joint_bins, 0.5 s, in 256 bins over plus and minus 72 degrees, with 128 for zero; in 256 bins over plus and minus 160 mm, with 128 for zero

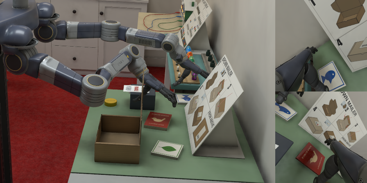R joints 14 77 -78 81 36 -93 64, 587 -60 75, 0 -16 -99, 99 -13 2, 96, tips 15 -35 107, 21 129 108, 4 129 109, -13 130 106, -30 124 85. L joints 13 87 -88 33 67 -55 33, 764 174 73, 2 0 -100, -99 -11 -2, 96, tips 15 36 107, 21 -129 108, 4 -130 109, -12 -130 105, -31 -125 84. Torso joints 479. Base. Camera 521 -1792 841, 0 93 -38, 100 2 5

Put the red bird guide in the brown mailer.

125 120 124 117 120 136 132 255 128 137 134 128 118 135 128 117 135 128 118 135 129 119 136 138 120 125 143 120 134 135 255 128 119 135 128 138 136 128 138 136 128 138 135 129 138 137 128 128 128 128
